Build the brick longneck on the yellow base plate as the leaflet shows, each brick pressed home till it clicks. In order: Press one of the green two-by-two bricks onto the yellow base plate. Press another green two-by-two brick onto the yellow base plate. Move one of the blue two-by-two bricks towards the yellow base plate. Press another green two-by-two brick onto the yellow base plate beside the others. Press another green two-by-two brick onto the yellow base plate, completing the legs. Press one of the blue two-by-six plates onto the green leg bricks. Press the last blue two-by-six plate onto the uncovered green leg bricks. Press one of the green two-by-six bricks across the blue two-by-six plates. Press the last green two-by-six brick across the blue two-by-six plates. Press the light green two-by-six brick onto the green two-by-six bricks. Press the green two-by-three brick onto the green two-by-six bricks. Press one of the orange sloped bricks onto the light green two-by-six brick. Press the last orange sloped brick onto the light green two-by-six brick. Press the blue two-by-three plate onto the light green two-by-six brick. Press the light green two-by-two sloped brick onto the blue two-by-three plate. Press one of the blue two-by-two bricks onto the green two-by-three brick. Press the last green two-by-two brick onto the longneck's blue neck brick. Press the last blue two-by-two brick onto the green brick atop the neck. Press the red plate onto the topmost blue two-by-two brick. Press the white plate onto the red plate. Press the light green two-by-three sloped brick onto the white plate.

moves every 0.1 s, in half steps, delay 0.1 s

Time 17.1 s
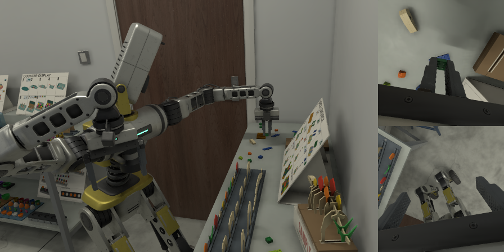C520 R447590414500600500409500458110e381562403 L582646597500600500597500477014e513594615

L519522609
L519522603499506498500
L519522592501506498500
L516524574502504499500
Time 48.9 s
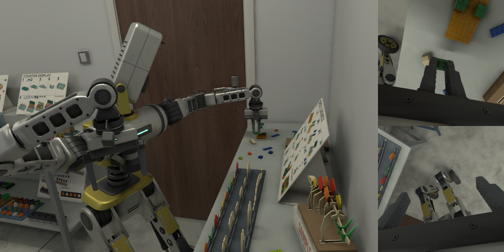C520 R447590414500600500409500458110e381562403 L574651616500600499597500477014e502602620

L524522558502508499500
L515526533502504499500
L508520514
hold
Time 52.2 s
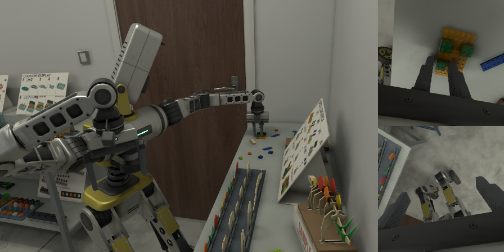C520 R447590414500600500409500458110e381562403 L578660627501600500596500471025e507601618

L501490498500502500500
L500472492502504499500
L499458473506508498508
L498452447512516497500
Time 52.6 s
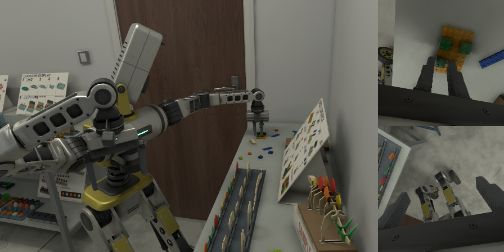C520 R447590414500600500409500458110e381562403 L579657626501600501595500470021e506601618

L499448428517526493500
L499442419522532490500e492504502
L498440416524536487500
L500438415523538486500
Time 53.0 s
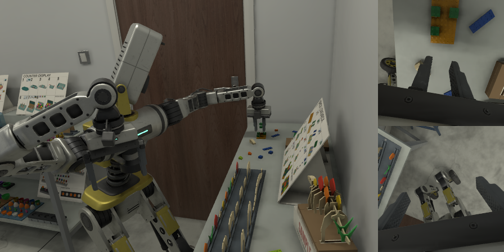C520 R447590414500600500409500458110e381562403 L578646612507599512589500454029e504601619

L500440415523538484500
L501440411522538482500
L501450411518534483500
L502464415513528486500
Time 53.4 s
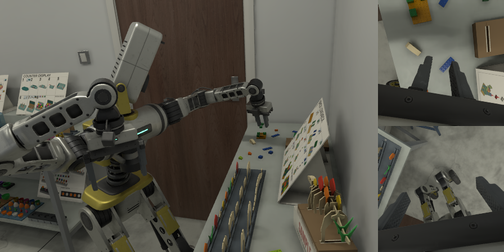C520 R447590414500600500409500458110e381562403 L578634596522595524575499433029e506599619

L501488434510520489500
L501512456506514492500
L500520477503510495500
L499512490
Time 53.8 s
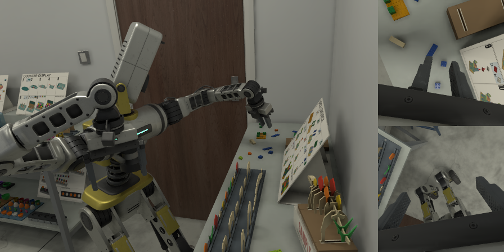C520 R447590414500600500409500458110e381562403 L578629579537589528560500420029e511597616

hold
hold
hold
B500500502
B499500507
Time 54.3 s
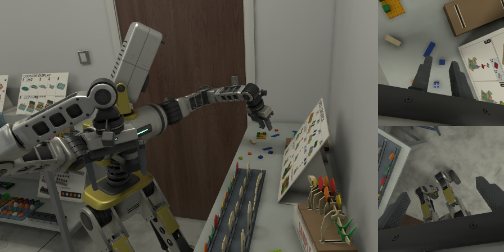C520 R447590414500600500409500458110e381562403 L578631578538588527558500419029e511597616

B497500514
B496500521
L501500502 B495500528
L501500502 B493500535
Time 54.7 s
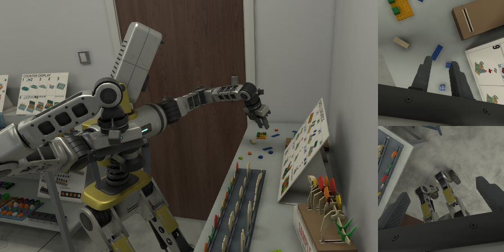C520 R450590416500600500411500455110e385562402 L575631584537588528561499421029e506597620

R502500501 B492500542
L499500502 B491499549
B490499555
L498500501 B489499560
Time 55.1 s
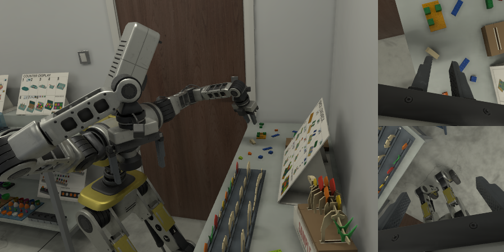C520 R460590422500600500417500444110e397562400 L564631605534588533570499429029e490597631

L499500502500498500500 B488500565
Le502508499 B487499570
B486499574
B486499577
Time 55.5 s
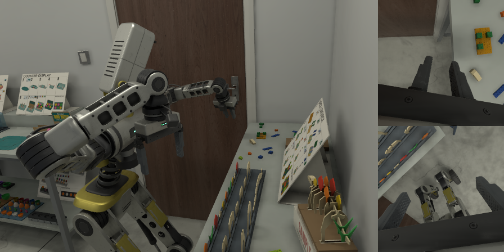C520 R474590433500600500429500429110e416562400 L540631633526588539583499445029e463597645

B485499580
B485499582
R500500500 L498500501 B484499584
B484499585
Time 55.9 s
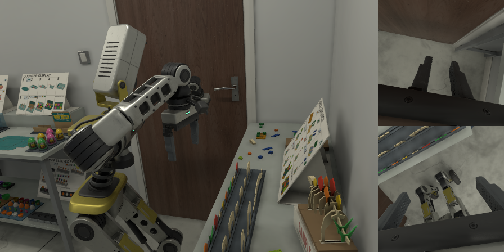C520 R488590451500600500448500415110e440562405 L505631660517588544594499466029e427598654

B484499585
B485499584
B485498583
B485498582
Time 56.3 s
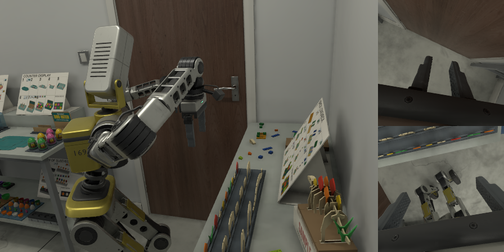C520 R498590473500600500471500404110e462562416 L461631680505588547600499491029e388598653

B485499580
B486499577
B487499573
B487499569
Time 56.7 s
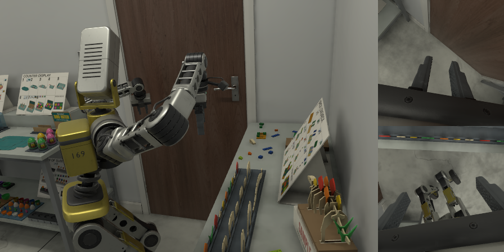C520 R501590495500600500495500400110e481562431 L416631687494588546599499515029e352598644

L502500499 B488500564
B489500559
B490500553
B491499547
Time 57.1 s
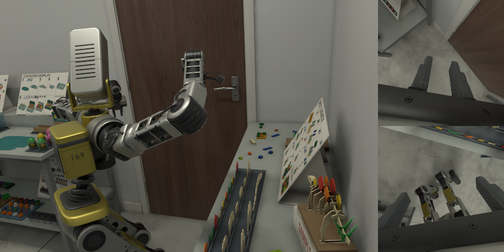C520 R500590513500600500514500401110e493562447 L380631685485588544594499534029e325598630

R499500498 B493499541
L502500499 B494500535
B495500528
R500500500 B496500520
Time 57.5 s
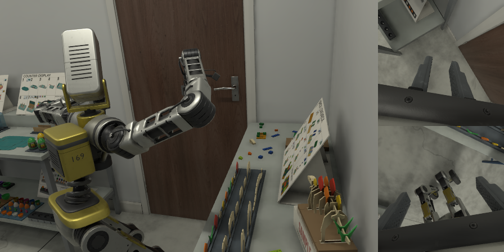C520 R498590524500600500527500404110e499562458 L357631680479588542589499545029e309598619

L502500499 B498500512
R501502498 L504500501
L502500501 B502500498
B506500489
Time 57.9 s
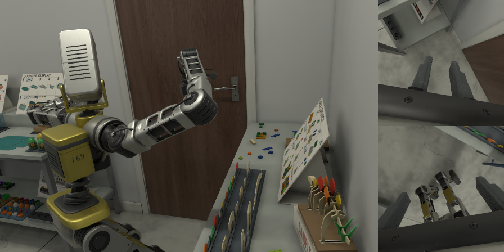C520 R497590528500600500531500405110e500562461 L350631677478588541587499549029e304597615

L500500500500502500500 B512500480
B517500471
L502500501 B522499463
B526499455
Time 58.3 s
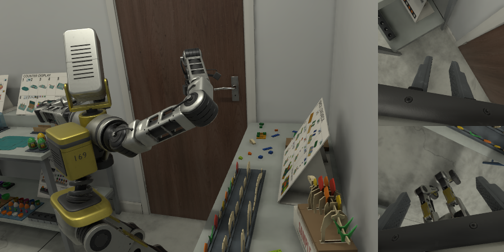C520 R500590526500600500527500404110e500562458 L359631681480588542590499545029e313598622

R502500499 B531498448
L502500499 B535498441
R501500498 L504500499 B538498435
B541498429
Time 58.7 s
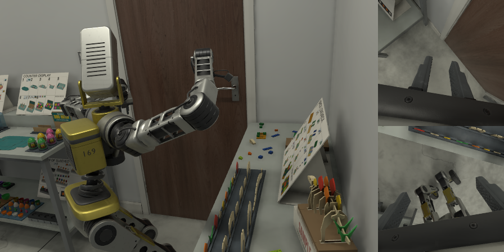C520 R510590516500600500511500401110e500562450 L397631693487588545596499529029e340597641

B543497425
B545496422
B547496420
B548496418
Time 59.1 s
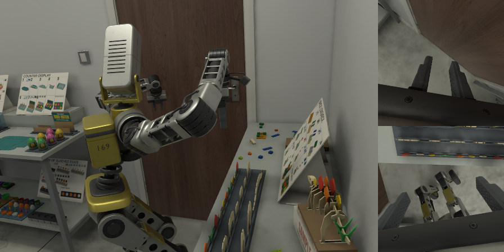C520 R520590503500600500492500400110e497563438 L444631698496588547599499510029e383597660

B548496417
B548497417
B548497418
B546497420
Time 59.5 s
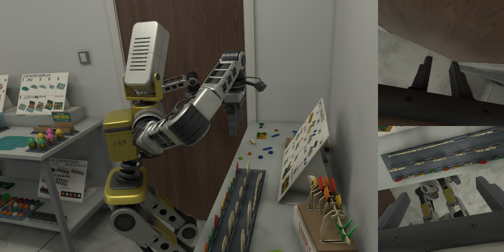C520 R530590480500600500464500407110e491563426 L510631689509588546598500483029e435597669

B544496424
L500498500 B542497428
B539498433
B536498438
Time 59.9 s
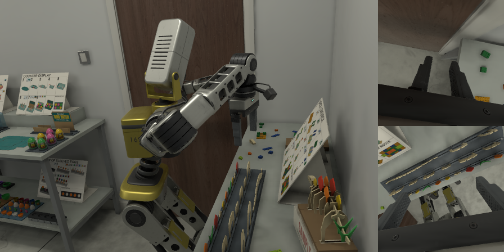C520 R533590460500600500444500417110e483563417 L562631668519588543592500461029e484597666

L498500501 B532498445
R500500500 B528499452
L498500501 B524499459
B519499467
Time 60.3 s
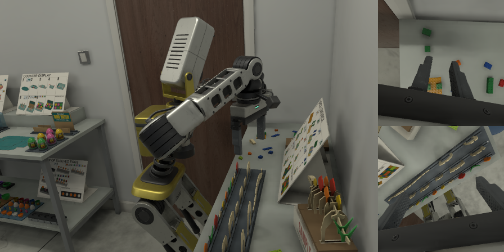C520 R533590446500600500431500428110e475563412 L596631646526588539584500446029e519597657

B514500476
L497498503 B509500485
R501498504 L497500505
hold
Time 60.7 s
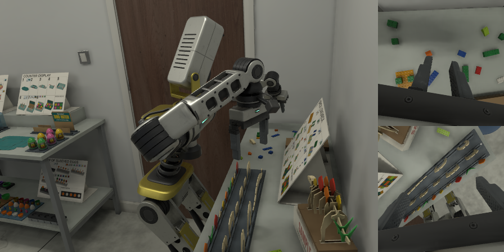C520 R532590439500600500425500433110e472563409 L610631634529588537579500439029e534597651

hold
hold
hold
hold
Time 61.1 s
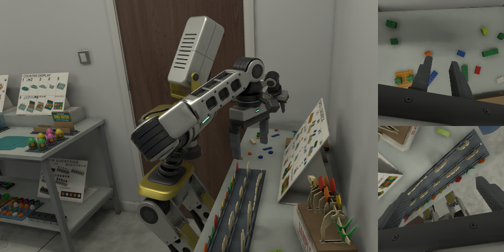C520 R532590439500600500425500433110e472562410 L610631634529588537579499439029e534597651

L518504499500502500500
L541508497500504500500
L564514497500508500500
L578520496500512500500
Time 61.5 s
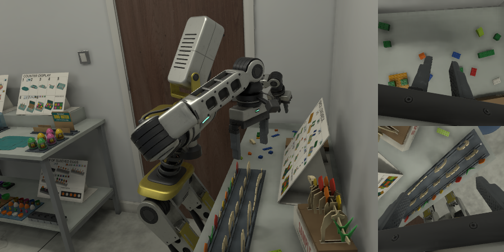C520 R532590439500600500425500433110e472562410 L614631634529588536579499438029e537596650

L590528495500516500500
L598534494500520500500
L600536494499522498500
L600538494499522498500
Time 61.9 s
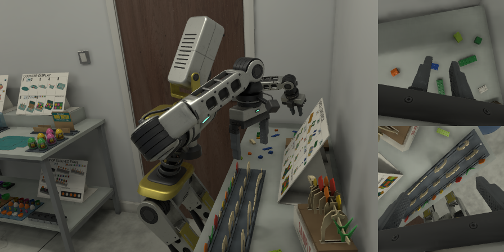C520 R532590439500600500425500433110e472562410 L635638633533589532570500428029e549593645

L598538494501520498500
L595538493501518498500
L585538494499516498500e562498446
L571538495499514498500e554498446
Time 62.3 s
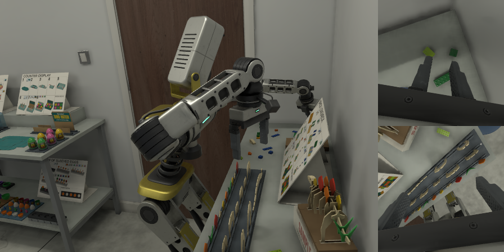C520 R532590439500600500425500433110e472562409 L655646632538589527559500420029e563592636

L549536497499510498500e539504461
L529532499499506498500e523512477
L511520501
L504508499502502499500
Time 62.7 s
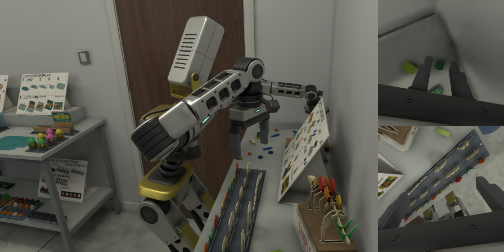C520 R532590439500600500425500433110e472562409 L664653631539589525554499416029e572593627

L500500500
L500500500500500500500
hold
L500502500
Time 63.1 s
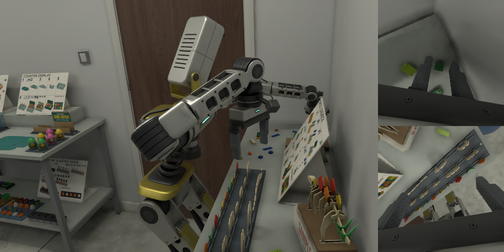C520 R532590439500600500425500433110e472562410 L665654631540588525554499416029e572593626

L498512499
L498524499
L500524500
L500518500
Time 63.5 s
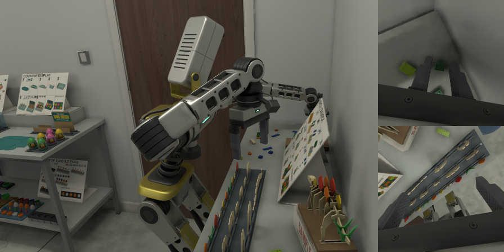C520 R532590439500600500425500433110e472562409 L664657631540588525554499416029e572594626

L500510500
L500504500
hold
L499500498500500500470
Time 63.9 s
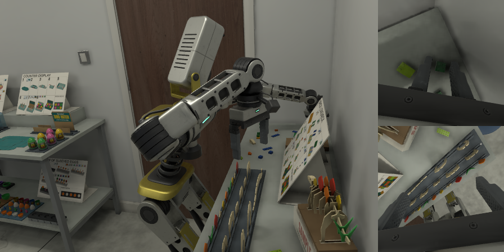C520 R532590439500600500425500433110e472562409 L664659631540588525554499416029e573595626

hold
L500500500
hold
L500498500
L498482501
L489468499500498500500
